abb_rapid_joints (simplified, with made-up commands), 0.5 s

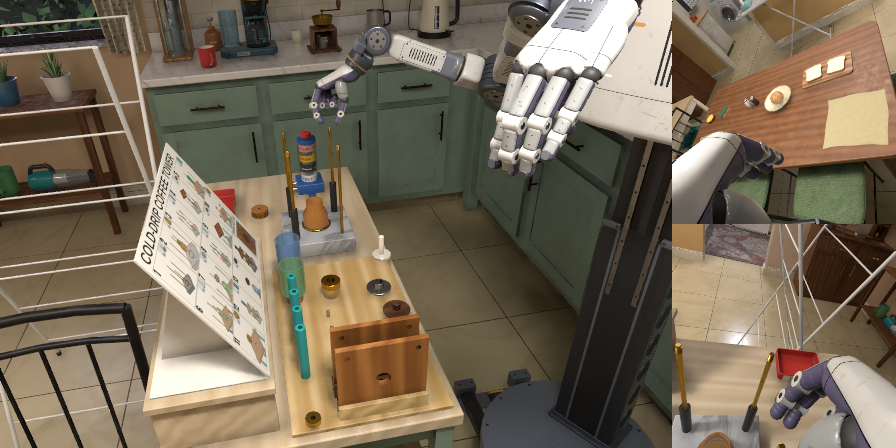R joints -42 31 73 107 61 -69 18, 223 -677 318, 29 18 -94, 57 -82 2, 26, tips 15 26 124, 23 67 125, 6 67 125, -10 40 66, -21 39 59. L joints 99 29 -74 108 67 -98 74, 539 57 562, 0 0 -100, -100 0 0, 96, tips 15 12 123, 21 -106 124, 4 -106 125, -13 -107 122, -28 -104 102. Torso joints 868. Base. Camera 999 305 773, -53 -67 -52, -76 64 -5
T_ROB_R: MoveAbsJ [-41.7,30.6,73.3,106.8,61.3,-69.0,18.0], v10, fine, tool0;
T_ROB_R: g_MoveTo 26.0;
T_ROB_R: Set_thumb [15.1,26.1,124.0];
T_ROB_R: Set_index [23.3,67.2,125.0];
T_ROB_R: Set_middle [6.5,66.9,125.0];
T_ROB_R: Set_ring [-9.8,40.0,66.1];
T_ROB_R: Set_little [-21.3,39.1,59.3];
T_ROB_L: MoveAbsJ [99.0,28.8,-74.2,107.6,67.0,-98.3,73.7], v10, fine, tool0;
T_ROB_L: g_MoveTo 96.0;
T_ROB_L: Set_thumb [15.1,12.0,123.1];
T_ROB_L: Set_index [21.1,-105.7,124.2];
T_ROB_L: Set_middle [4.0,-106.2,125.3];
T_ROB_L: Set_ring [-12.5,-106.9,121.5];
T_ROB_L: Set_little [-28.1,-104.4,102.2];
Set_torso [867.7];
Set_base [0.0,0.0,0.0];

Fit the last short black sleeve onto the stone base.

T_ROB_R: MoveAbsJ [-37.2,36.3,58.3,118.5,48.3,-72.7,32.7], v300, fine, tool0;
T_ROB_R: g_MoveTo 22.8;
T_ROB_R: Set_thumb [14.7,27.5,124.6];
T_ROB_R: Set_index [23.3,66.3,125.9];
T_ROB_R: Set_middle [6.5,66.0,125.5];
T_ROB_R: Set_ring [-9.7,40.0,66.0];
T_ROB_R: Set_little [-21.4,39.6,59.0];
T_ROB_L: MoveAbsJ [99.0,28.8,-74.2,107.7,67.1,-98.4,73.8], v10, fine, tool0;
